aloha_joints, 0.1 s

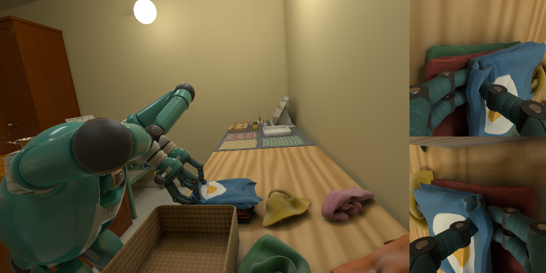R joints 127 56 -84 140 60 -95 -66, 462 -76 855, 63 -2 -78, -78 1 -63, 2, tips 0 -5 144, 12 14 146, -12 15 146. L joints 146 48 -101 135 -114 80 122, 458 33 856, 62 -1 -79, 79 -1 62, 3, tips 0 7 145, 12 -13 146, -12 -13 146. Torso joints 321. Base. Camera 623 -688 1156, -17 97 -18, 98 15 -12
[2.546, 0.838, -1.767, 2.359, -1.991, 1.392, 2.130, 0.02, 0.000, 0.007, 0.145, 0.012, -0.013, 0.146, -0.012, -0.013, 0.146, 2.221, 0.979, -1.471, 2.441, 1.051, -1.649, -1.157, 0.02, 0.000, -0.005, 0.144, 0.012, 0.014, 0.146, -0.012, 0.015, 0.146, 0.321, 0.000, 0.000, 0.000]

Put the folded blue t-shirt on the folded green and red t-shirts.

[2.526, 0.818, -1.778, 2.387, -2.035, 1.414, 2.182, 0.00, 0.000, -0.023, 0.125, 0.012, 0.012, 0.134, -0.012, 0.011, 0.134, 2.201, 0.958, -1.495, 2.469, 0.998, -1.673, -1.112, 0.00, 0.000, 0.023, 0.125, 0.012, -0.010, 0.134, -0.012, -0.010, 0.134, 0.321, 0.000, 0.000, 0.000]
